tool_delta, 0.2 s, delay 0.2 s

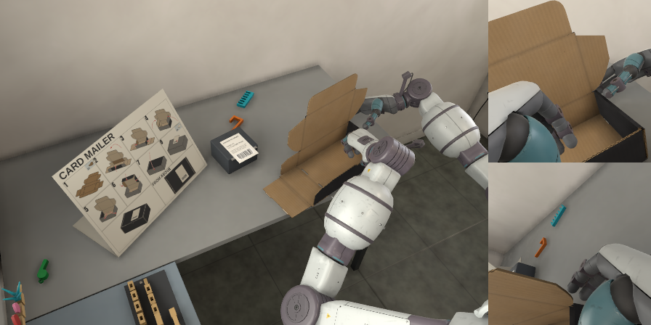R 378 1002 1072, -66 14 -74, -63 43 64, 88, tips 21 4 154, 30 112 155, 6 113 155. L 364 982 894, 13 95 27, 51 17 -84, 21, tips 22 -39 152, 29 -80 154, 6 -82 154. Base. Camera 1081, 0 75 66, 100 0 0

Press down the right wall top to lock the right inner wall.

R500500500500500500501t500500500i500500500 L466506492492506485509t500507501i500497501m500498501 B500500500
